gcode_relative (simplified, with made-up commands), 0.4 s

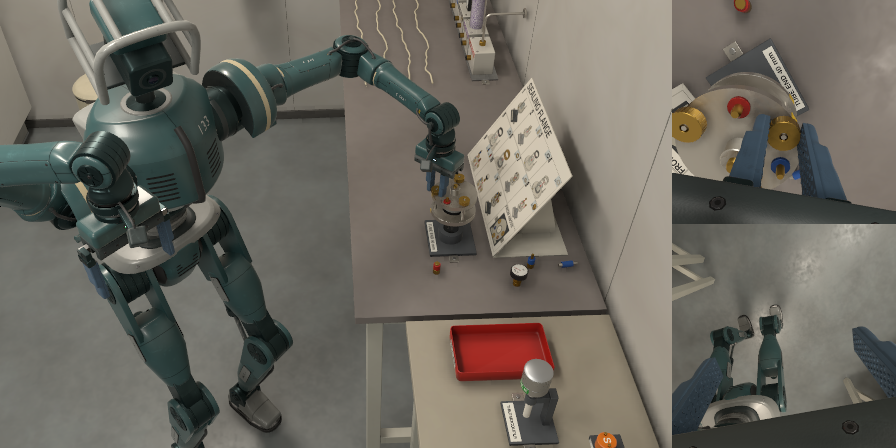R 388 -278 543, 0 0 -100, 0 -100 0, 110. L 377 525 178, 0 1 -100, -100 -4 0, 25. Base. Camera 1142 -597 1337, -51 51 -69, 73 69 -3

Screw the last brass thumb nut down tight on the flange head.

T2 G91 G1 X0.0 Y0.3 Z-0.1 A-0.4 B-0.2 C0.0 S39.7
